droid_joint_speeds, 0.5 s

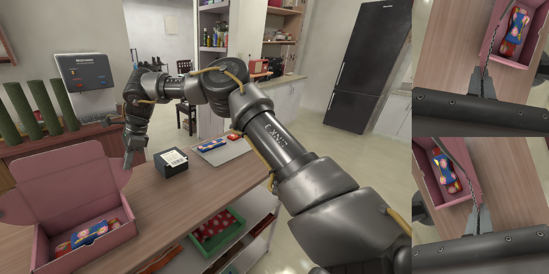R joints 116 16 -122 64 -55 44 -113, 672 -152 1027, 6 37 -93, 99 -15 0, 2. L joints 114 17 -123 60 -55 47 -120, 679 163 1019, 4 -39 -92, -100 -8 0, 2. Torso joints 670. Base. Head -38 28. Camera 122 -56 1394, 70 -54 -47, -62 -79 0

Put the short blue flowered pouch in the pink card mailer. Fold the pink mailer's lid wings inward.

[-0.03, 0.19, 0.38, 0.56, -0.17, -0.73, 1.18, 1.00, -0.03, 0.28, 0.46, 0.72, -0.16, -0.85, 1.24, 1.00, 0.000, 0.000, 0.000, 0.000, 0.00, 0.00]
